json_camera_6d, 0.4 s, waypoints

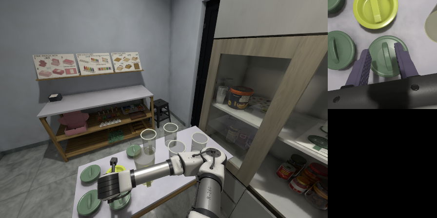R -225 355 561, -24 50 83, 90 -21 39, 39. Base. Head 14 29. Camera 1470, 0 -88 -48
{"arm": {"position": [-0.225, 0.355, 0.561], "rotation": [-0.370, -0.837, 0.403, 0.898, -0.210, 0.387], "gripper": 0.039}, "base": [0.000, 0.000, 0.000], "head": [0.251, 0.499]}

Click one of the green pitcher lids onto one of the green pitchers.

{"arm": {"position": [-0.225, 0.381, 0.577], "rotation": [-0.369, -0.835, 0.407, 0.899, -0.209, 0.386], "gripper": 0.039}, "base": [0.000, 0.000, 0.000], "head": [0.251, 0.499]}
